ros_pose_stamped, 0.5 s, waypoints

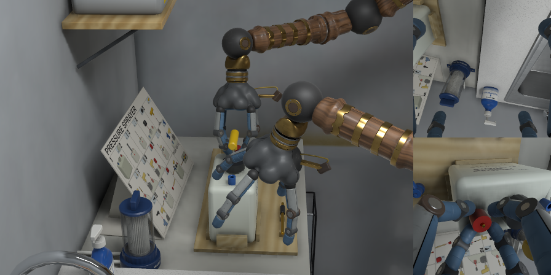R 614 233 210, -14 29 -95, 36 91 22, 32, tips 0 -27 179, 24 1 178, 0 25 179, -28 2 179. L 403 543 268, 36 5 -93, -91 23 -34, 195, tips 0 110 179, 110 0 179, 0 -110 179, -110 0 179. Base. Camera -190 1672 1084, 47 -76 -45, -86 -52 -3
right_pose: {position: {x: 0.6142, y: 0.2329, z: 0.2096}, orientation: {x: -0.170, y: -0.972, z: -0.132, w: 0.096}}
right_gripper: {position: 0.0324}
right_thumb: {thumb_x: 0.0000, thumb_y: -0.0274, thumb_z: 0.1789}
right_index: {index_x: 0.0238, index_y: 0.0009, index_z: 0.1783}
right_middle: {middle_x: 0.0003, middle_y: 0.0246, middle_z: 0.1787}
right_ring: {ring_x: -0.0275, ring_y: 0.0020, ring_z: 0.1793}
left_pose: {position: {x: 0.4027, y: 0.5426, z: 0.2681}, orientation: {x: -0.613, y: 0.768, z: -0.097, w: 0.159}}
left_gripper: {position: 0.1954}
left_thumb: {thumb_x: 0.0000, thumb_y: 0.1098, thumb_z: 0.1788}
left_index: {index_x: 0.1098, index_y: 0.0000, index_z: 0.1788}
left_middle: {middle_x: 0.0000, middle_y: -0.1098, middle_z: 0.1788}
left_ring: {ring_x: -0.1098, ring_y: 0.0000, ring_z: 0.1788}
base: {forward: 0.0000, left: 0.0000, turn_left: 0.000}

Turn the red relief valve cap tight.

right_pose: {position: {x: 0.6155, y: 0.2346, z: 0.2104}, orientation: {x: 0.064, y: -0.984, z: -0.104, w: 0.126}}
right_gripper: {position: 0.0364}
right_thumb: {thumb_x: 0.0000, thumb_y: -0.0280, thumb_z: 0.1789}
right_index: {index_x: 0.0274, index_y: 0.0000, index_z: 0.1790}
right_middle: {middle_x: 0.0006, middle_y: 0.0281, middle_z: 0.1786}
right_ring: {ring_x: -0.0285, ring_y: 0.0000, ring_z: 0.1783}
left_pose: {position: {x: 0.4027, y: 0.5435, z: 0.2677}, orientation: {x: -0.613, y: 0.768, z: -0.098, w: 0.159}}
left_index: {index_x: 0.1099, index_y: 0.0000, index_z: 0.1788}
left_ring: {ring_x: -0.1099, ring_y: 0.0000, ring_z: 0.1788}
base: {forward: 0.0001, left: 0.0000, turn_left: 0.000}
